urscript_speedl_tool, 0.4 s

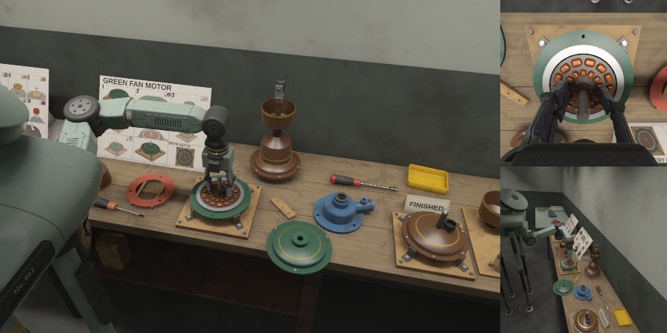R -89 841 884, 0 100 0, -98 0 22, 54. Base. Camera 934, 0 65 76, 100 -1 0

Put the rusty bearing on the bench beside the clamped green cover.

speedl(in_tool([0.000, 0.000, -0.001, -0.01, 0.00, 0.00]), a=5)
rq_move(234)
set_base([0.000, 0.000, 0.000])
